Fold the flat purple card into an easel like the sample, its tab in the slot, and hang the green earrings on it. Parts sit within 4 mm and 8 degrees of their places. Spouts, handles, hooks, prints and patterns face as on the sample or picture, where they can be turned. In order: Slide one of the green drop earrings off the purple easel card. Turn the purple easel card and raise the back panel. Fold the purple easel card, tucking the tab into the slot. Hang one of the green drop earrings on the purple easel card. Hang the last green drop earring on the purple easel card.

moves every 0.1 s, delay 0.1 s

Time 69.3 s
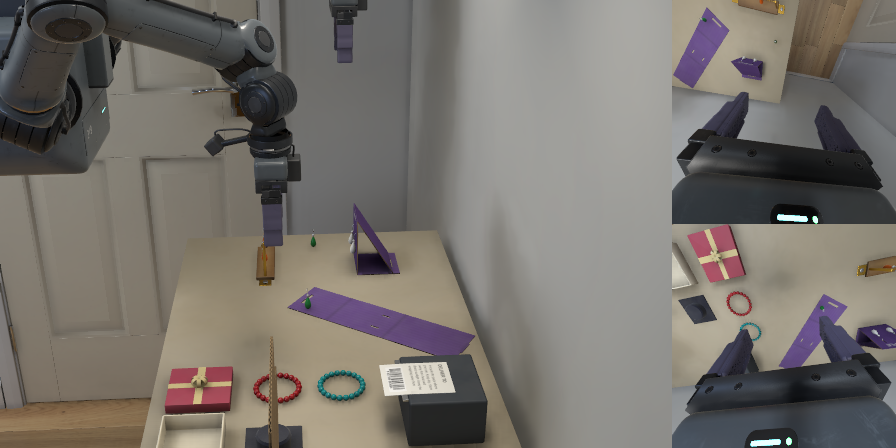C525 R474644566500600500494500600094e415544528 L503599671500600500495500600094e428537695

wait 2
R500499498
R500499496
R499498493500501499500
R499497491500502499500
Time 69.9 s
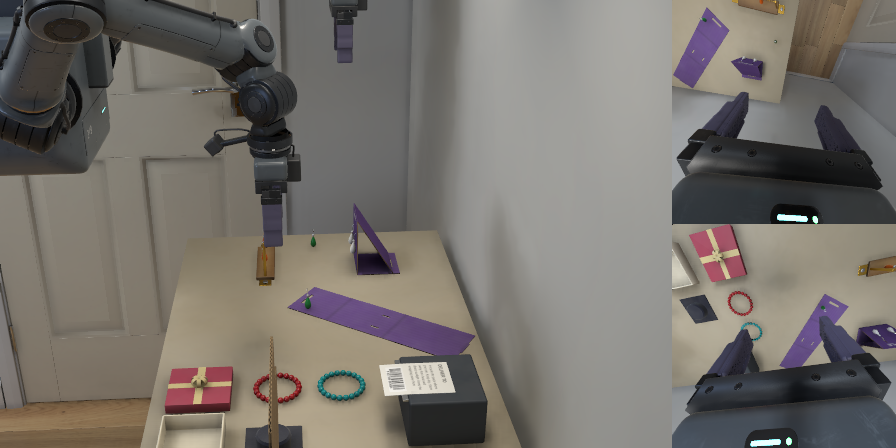C525 R474644565500600500494500600094e415545528 L503599671500600500495500600094e428537695

R498497489500502499500e490499495
R498496486501502498500e487498494
R497495484501502498500
R496495483501503498500
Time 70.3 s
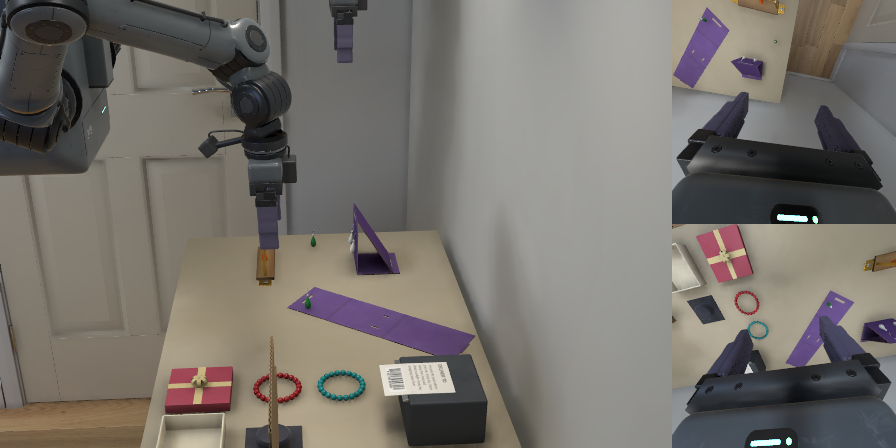C525 R473642559503600501498499600094e409544524 L503599671500600500495500600094e428537696

R495496482501503498500e483502490
R494497480501503498500e481502491
R493497480501503498500e480504489
R492498480502503498500e479506487
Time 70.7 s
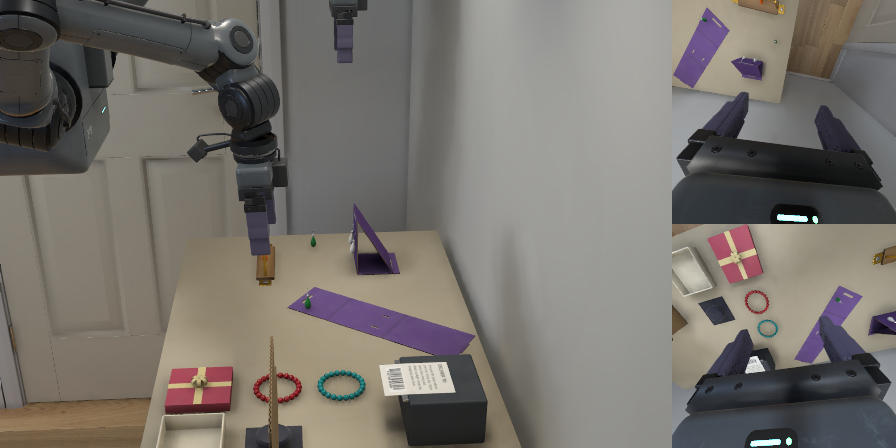C525 R471640551506600502502497600094e403545521 L503599671500600500495500600094e428537696

R491499480503503498500e477508486
R490501482503503498500e477511485
R489503484504502497500e477512486
R489504486505501497500e476514486
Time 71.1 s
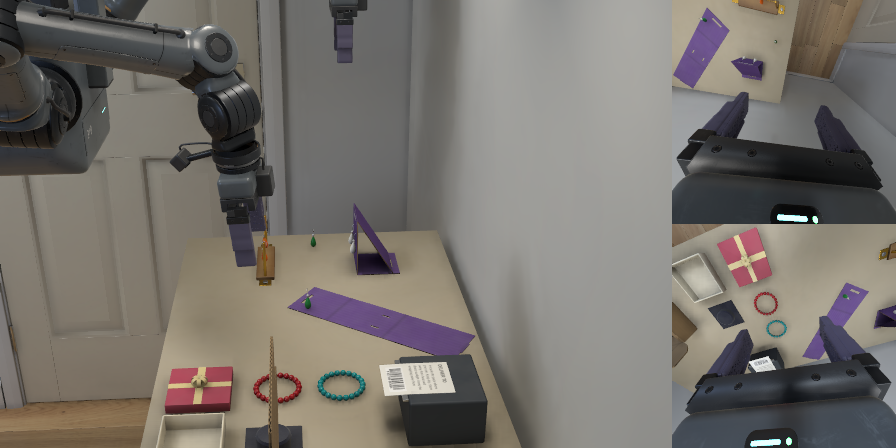C525 R466640542510599508506491599094e390551513 L503599671500600500495500600094e428537696

R488506488505501498500e478517486
R488509492505500498500e480520486
R490510496506499498500e482522486
R490512499507499498500e483525487
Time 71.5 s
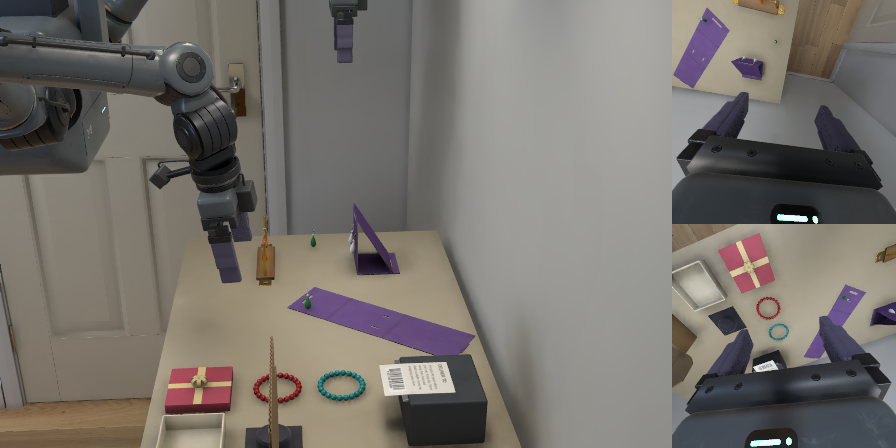C525 R461644538514598517506482598094e381559506 L503599671500600500495500600094e428537696

R491513503507498498500e484527487
R492514508507496498500e489528488
R494515513508494498500e492529489
R496515517508493498500e496529490
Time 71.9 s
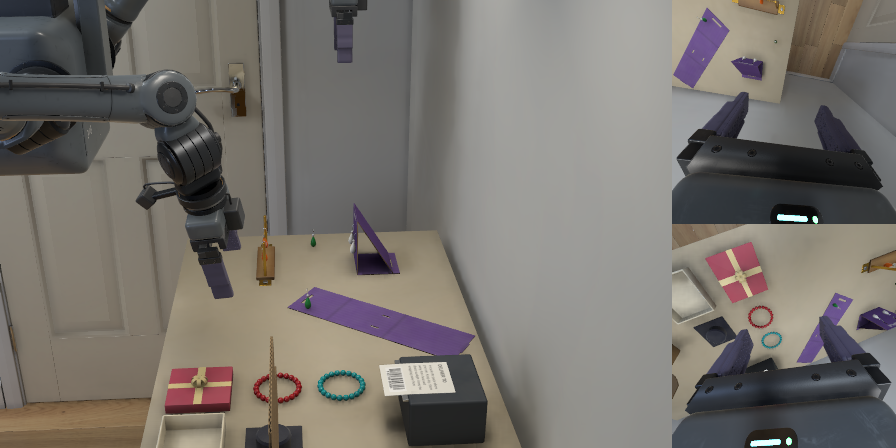C525 R458650542515595529500471596094e376572501 L503599671500600500495500600094e428537695

R497514521507492497500e499531491
R498514524507491497500e502531492
R498513528507490497500e507530495
R499511530506489497500e509527495
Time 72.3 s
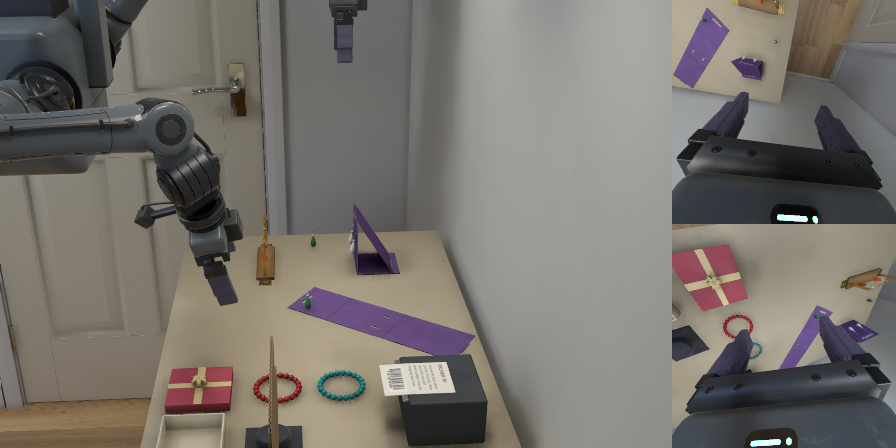C525 R457656552514590541485461591094e377585498 L503599671500600500495500600094e428537695

R500509532506487497500e514527496
R500508534505486497500e518525497
R500506535504485496500e521520500
R499505534503484496500e522516501
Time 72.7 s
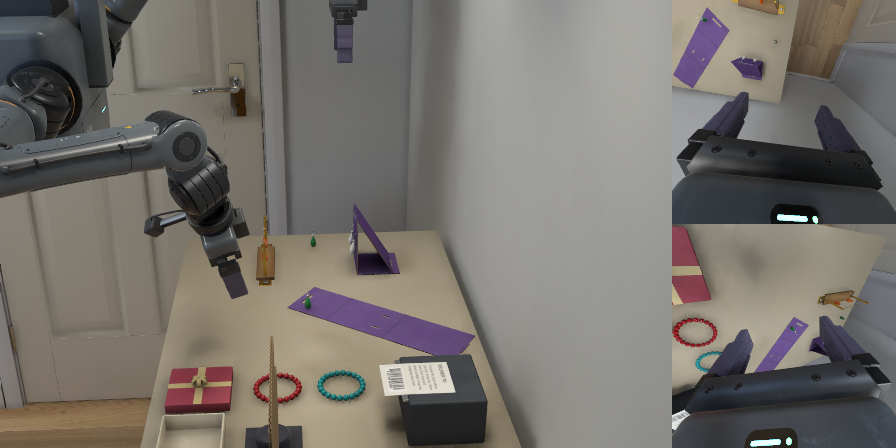C525 R456660567509586550465455582094e384596497 L503599671500600500495500600094e428537695

R499503532502484496500e524513502
R498502531501484496500e524511503
R498501529499484495500e526505505 Le500499500
R497501527498483495500e527501506
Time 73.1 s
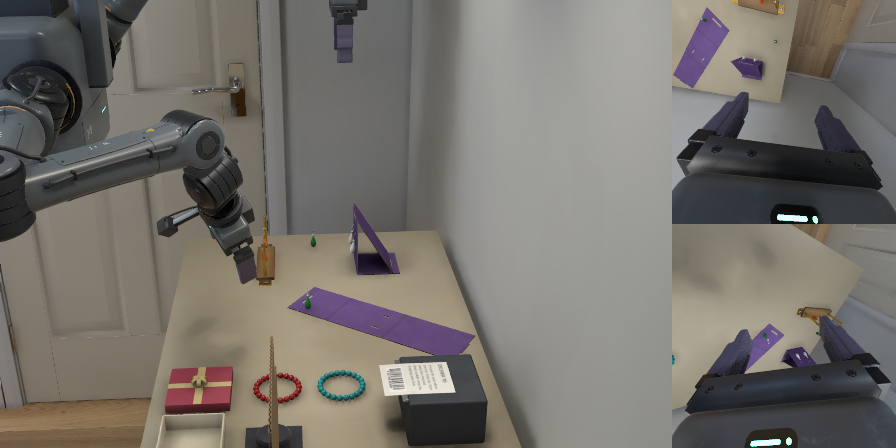C525 R455661580502585553444457571094e395600498 L503599671500600500495500600094e428537695

R496500525497482494500e527497506
R496500521496483495500e527494507
R495500516495484496500e526491507
R495500512495484495500e521487507
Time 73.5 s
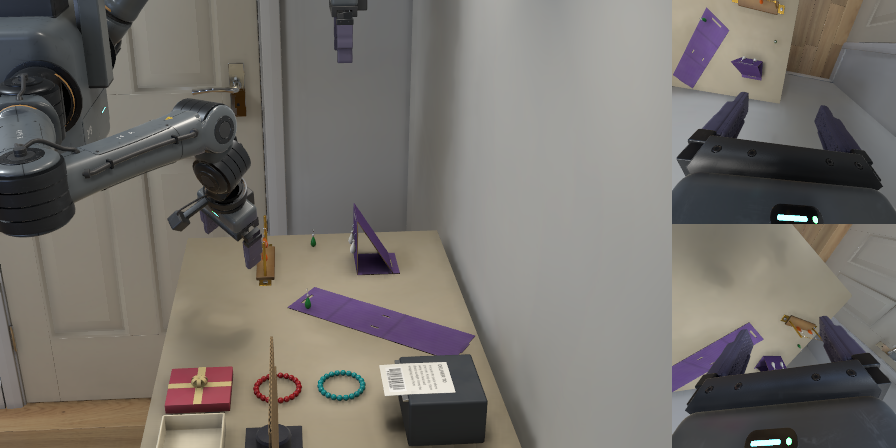C525 R453661590495588548424466555094e407598502 L503599671500600500495500600094e428537695

R496500508494485495500e519484507
R496500505493486496500e520484510
R497500502493487496500e517482510
R498500499492488495500e514480509
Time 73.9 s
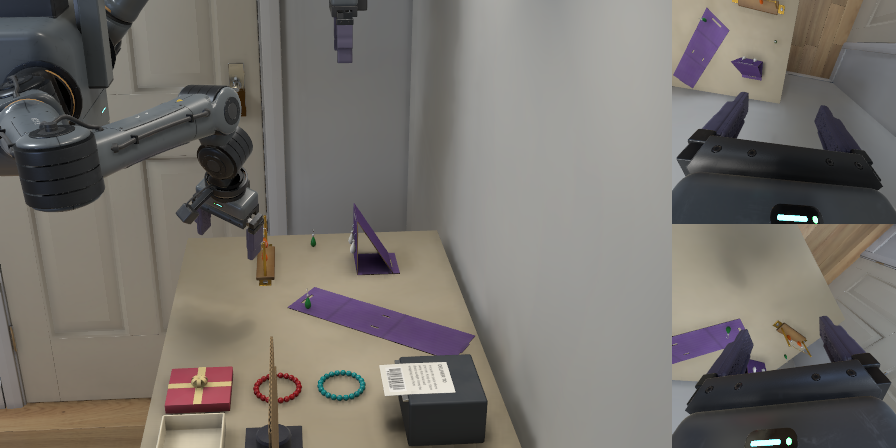C525 R452661592492592537411477540094e415591506 L503599671500600500495500600094e428537695

R499500495492489496500e512480509
R499500493492490496500e509480509
R500499492492491496500e508480510
R500498490492492497500e506479509
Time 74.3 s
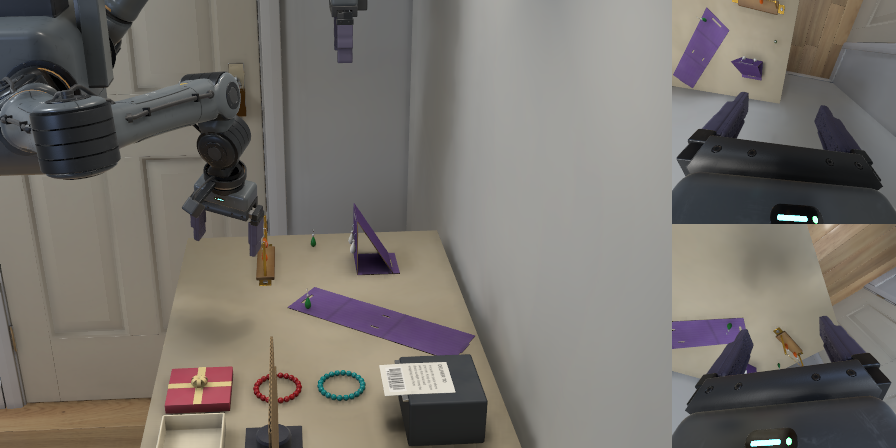C525 R451661589494597525405487527094e419582509 L503599671500600500495500600094e428537695

R501498489492493497500e504479508
R501498489492494497500e504482508
R501497489493494497500e502483508
R501497488493495498500e501483507
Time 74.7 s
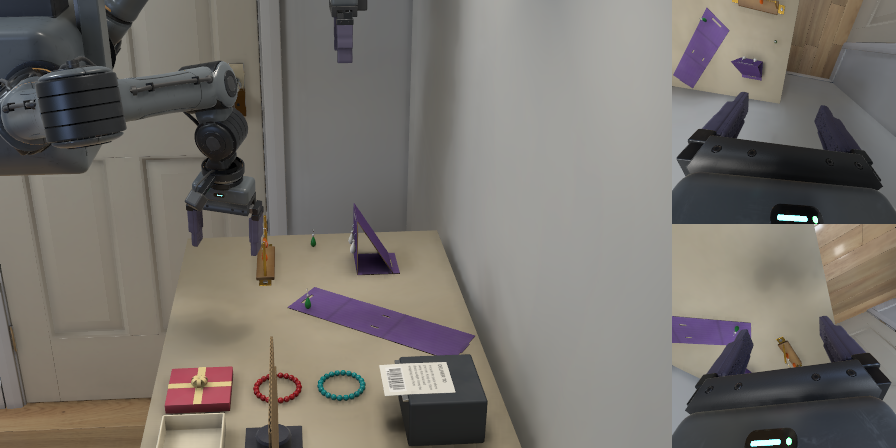C525 R452660585496599514402493520094e420575512 L503599671500600500495500600094e428537695

R501497488494496498500e499485506
R501497490495497498500e499487506
R501497491495497499500e500488505
R501497492496498499500e500490505
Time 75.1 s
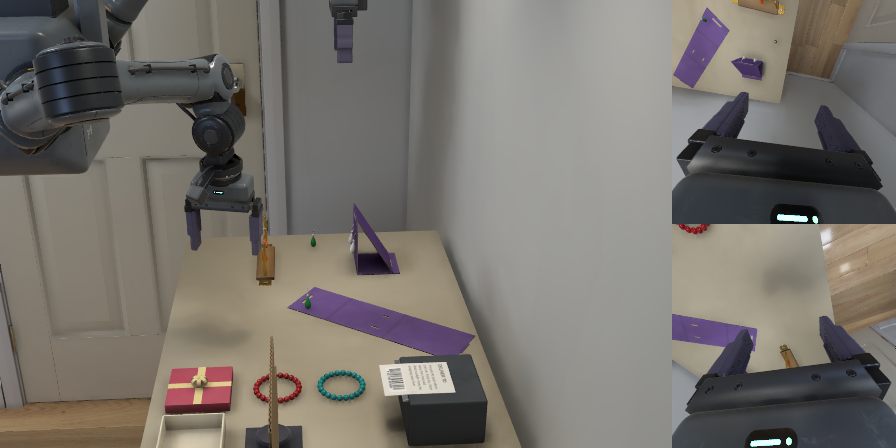C525 R452659580499600504401498514094e420567515 L503599671500600500495500600094e428537695

R501498493497498499500e498492503
R501499495497499499500
R500499497
R500499498499499500500
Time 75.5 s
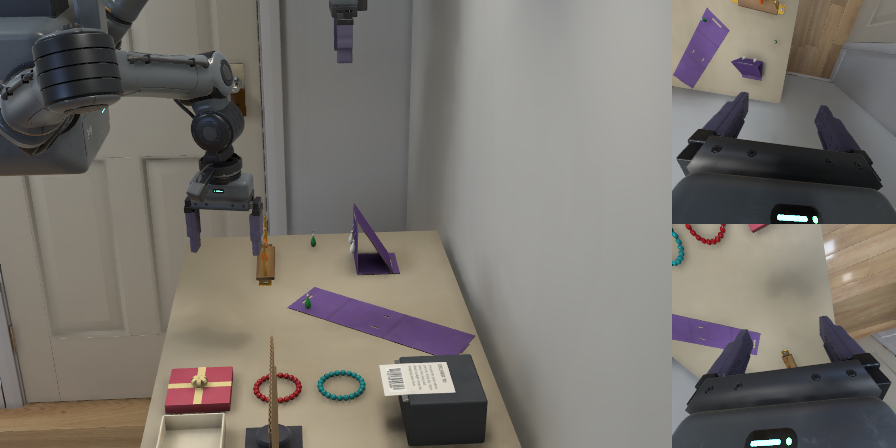C525 R453658578500600500401500512094e420565516 L503599671500600500495500600094e428537695

hold
R500500500500500500500
hold
hold
R505502503500501500460
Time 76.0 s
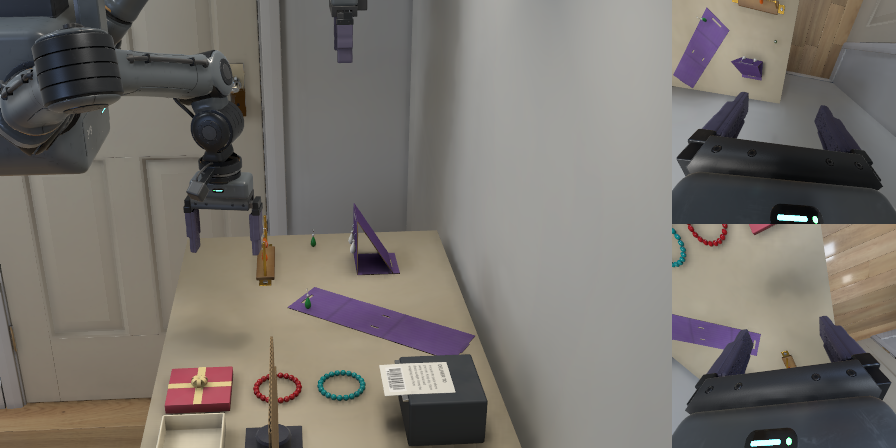C525 R453658577500600500401500511094e420565516 L503599671500600500495500600094e428537695

R510506506499502500460
R519512511497504501460
R527517516496505501500
R534522521495506501460
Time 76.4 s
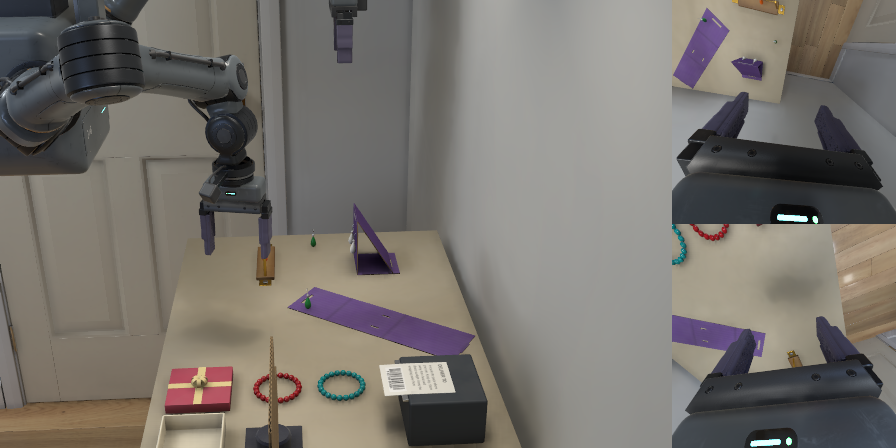C525 R461663582499600496401499517071e430564525 L503599671500600500495500600094e428537695

R538525523494508501460e545510543
R540526524494508501460e543517545
R539526524494508501471e537517547
R535523521495507501500e529515544
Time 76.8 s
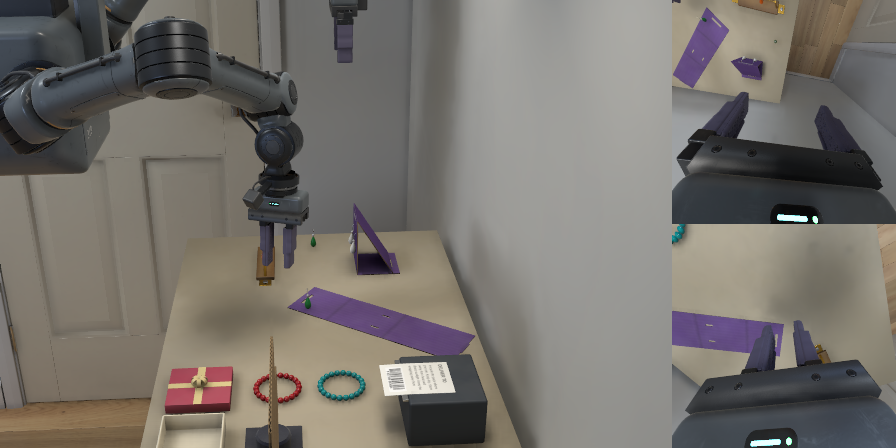C525 R478674592495599487404499528014e449569546 L503599671500600500495500600094e428537695

R530520518496506500500e522513539
R522514512497504500500
R513508507498502500500
R506503503
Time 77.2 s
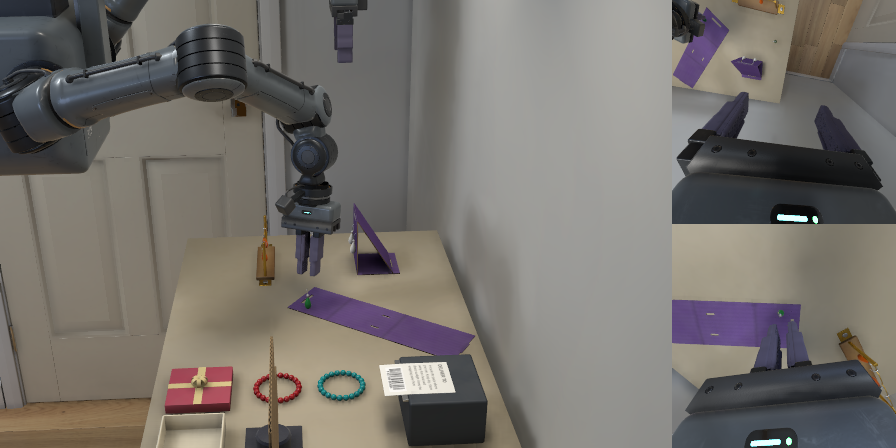C525 R487681599493598483406500535014e456574559 L503599671500600500495500600094e428537695

hold
hold
hold
R500502499
R500504499
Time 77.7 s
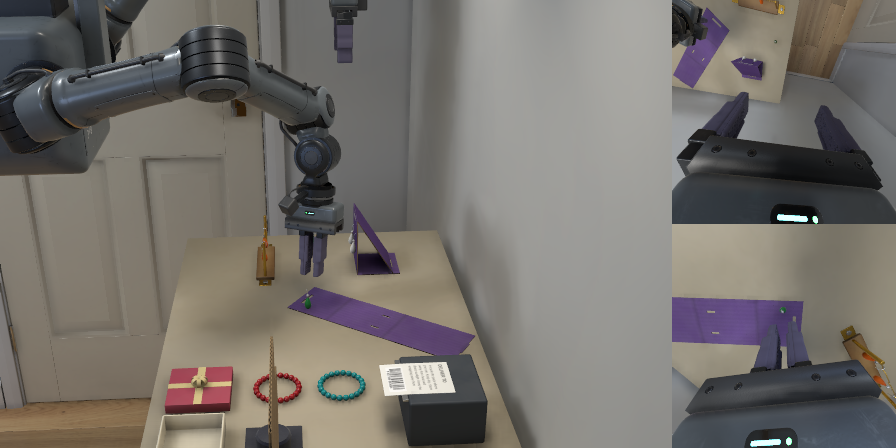C525 R488681599494598483406500535014e456574559 L503599671500600500495500600094e428537695

R499508498500499500500
R499511498500498500500
R499514498
R499515498500499500500
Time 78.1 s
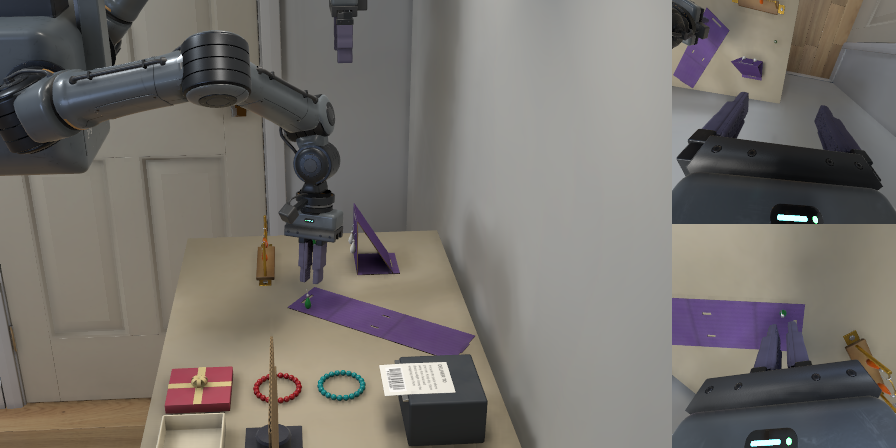C525 R487685598494598482406500533014e456576559 L503599671500600500495500600094e428537695

R499513498
R499509498
R499506498
R500503499
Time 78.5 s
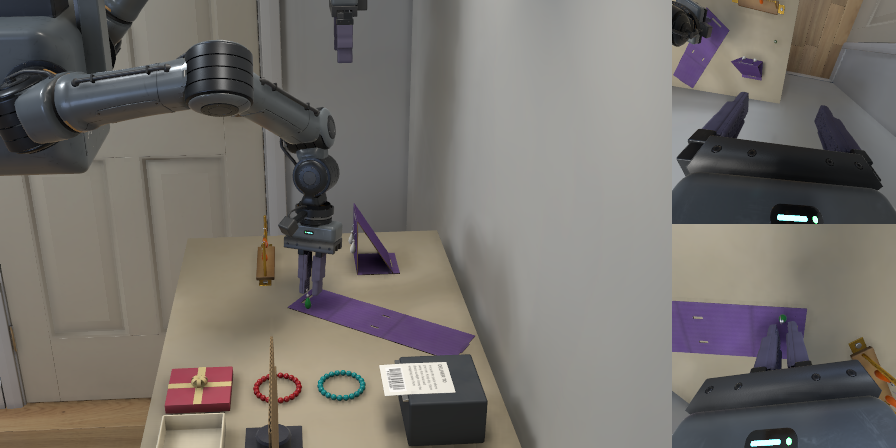C525 R487690597494598482405500532014e457580559 L503599671500600500495500600094e428537695

hold
hold
R500500500500500500497
R500500500500500500497
hold
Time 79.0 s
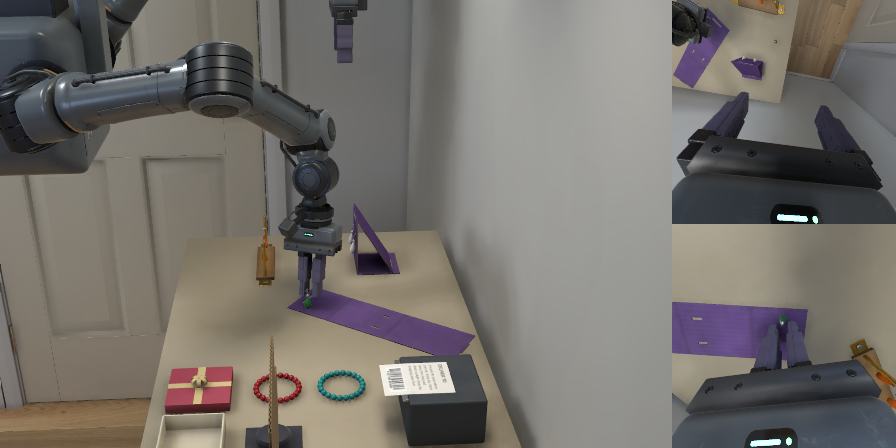C525 R487691597494598482405500532014e457580559 L503599671500600500495500600094e428537695

R500500500500500500497
hold
R500500500500500500497
hold
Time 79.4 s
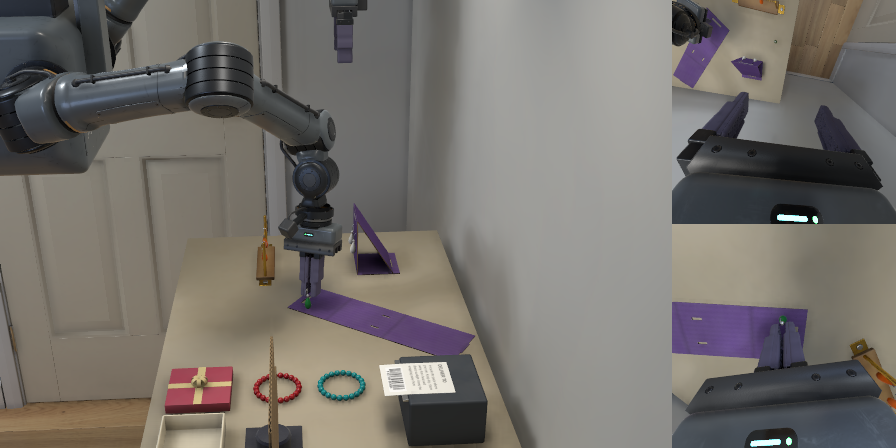C525 R487691597494598482405500532004e457580559 L503599671500600500495500600094e428537695

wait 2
R500498500
R499496500
R497493499
R493492497
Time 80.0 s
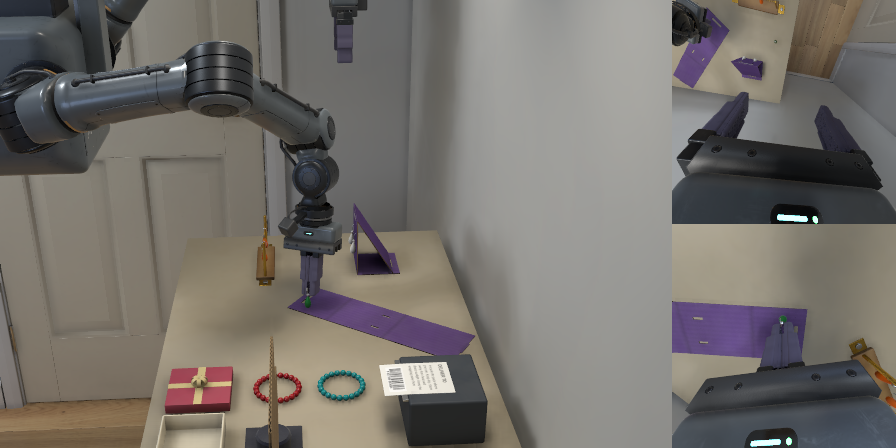C525 R487690597494598482405500532004e457580559 L503599671500600500495500600094e428537695

R485493494
R478496491
R475500490e493495485
R476502491
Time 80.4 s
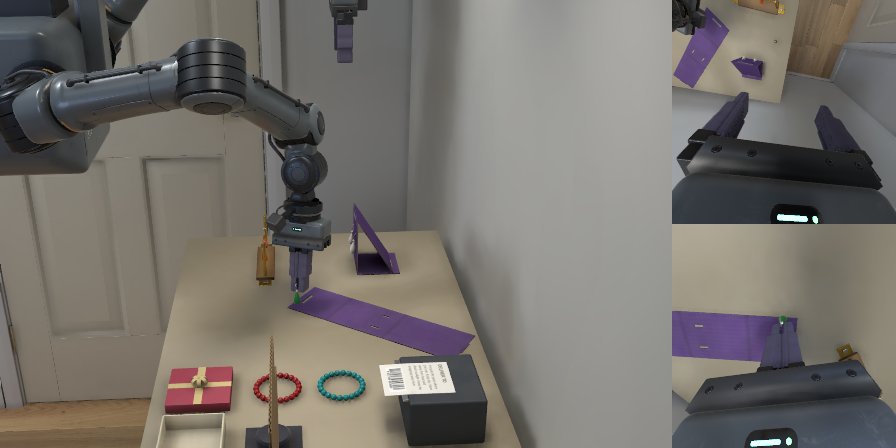C525 R479687594494598482405500532004e454577552 L503599671500600500495500600094e428537695

R481503493500501501500
R488502495
R495501498
hold
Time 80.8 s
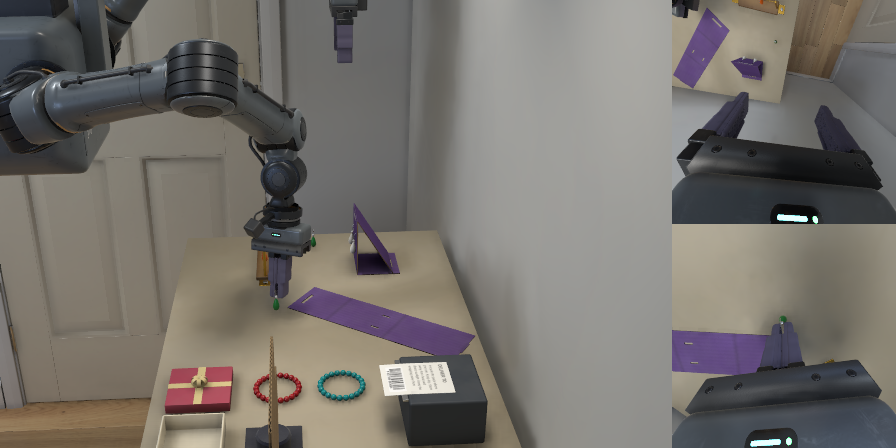C525 R472688591493598483406500533004e453577549 L503599671500600500495500600094e428537696

R500500500
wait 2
R500501500499499499500
R500503501498498499500
R500504501498498499500
